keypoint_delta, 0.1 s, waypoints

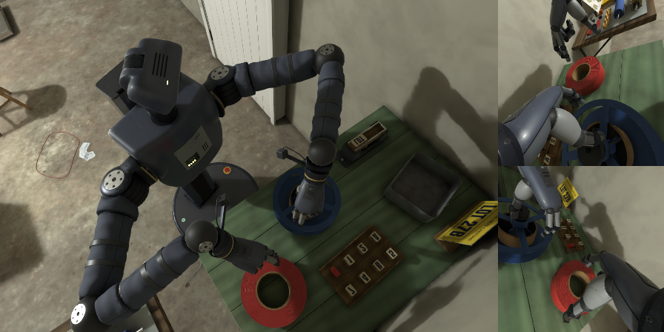R -59 845 112, 1 100 0, 96 -1 -27, 96, tips 15 -12 123, 23 106 124, 6 106 125, -10 40 67, -21 39 60. L 82 887 252, -1 100 1, 29 -1 96, 67, tips 34 -1 123, 24 -83 125, 6 -84 125, -10 -40 66, -22 -39 59. Base. Camera 1046, -8 91 41, 100 9 0

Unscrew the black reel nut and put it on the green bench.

R504501500499499499499500499t500500500i500500500r500500500l501500500 L526501511510501483492500514t479488501i500500500m500500500r500500500l500500500 B500500499
